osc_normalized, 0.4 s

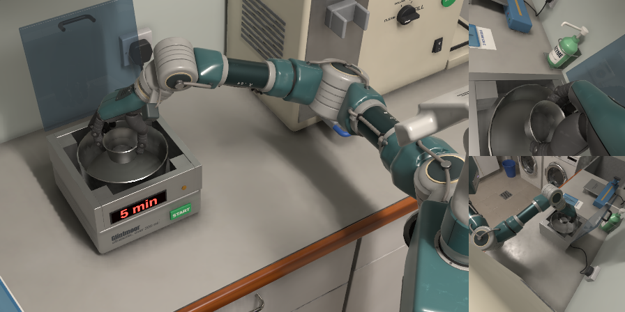R 641 -282 162, 0 1 -100, 100 5 0, 52, tips 16 14 124, 21 80 125, 4 82 125, -12 75 122, -28 76 110. Camera 224 707 1173, 14 -70 -70, -97 -23 3

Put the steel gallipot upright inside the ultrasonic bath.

[0.001, -0.002, -0.277, 0.000, 0.000, 0.000, 0.22, 0.000, 0.000, 0.000, 0.000, 0.000, 0.000, 0.000, 0.000, 0.000, 0.000, 0.000, 0.000, 0.000, 0.000, 0.000]
